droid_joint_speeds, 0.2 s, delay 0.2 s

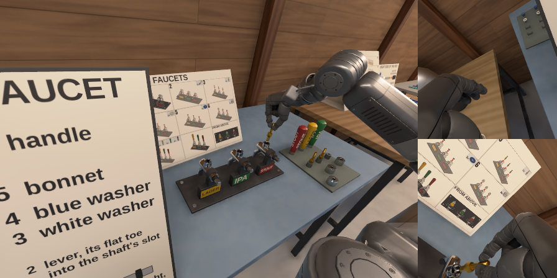R joints 91 114 -53 118 85 -79 17, 314 -555 183, 3 -19 -98, 96 -25 7, 0, tips 15 38 124, 17 55 126, 6 44 65, -10 42 57, -21 41 52. L joints 113 69 -50 132 97 -110 61, 339 268 237, 0 0 -100, -100 0 0, 96, tips 15 12 123, 21 -106 124, 4 -106 125, -13 -107 122, -28 -104 102. Torso joints 197. Base. Head -45 29. Camera 128 -65 439, 55 -61 -57, -69 -71 10

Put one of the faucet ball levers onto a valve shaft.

[-0.09, -0.01, 0.00, 0.16, -0.24, -0.07, 0.31, 1.00, 0.000, 0.000, 0.000, 0.000, 0.000, 0.000, 0.000, 0.000, 0.000, 0.000, 0.000, 0.000, 0.000, 0.000, 0.000, 0.00, 0.00, 0.00, 0.00, 0.00, 0.00, 0.00, 0.00, 0.000, 0.000, 0.000, 0.000, 0.000, 0.000, 0.000, 0.000, 0.000, 0.000, 0.000, 0.000, 0.000, 0.000, 0.000, 0.000, 0.000, 0.000, 0.00, 0.00, 0.00]
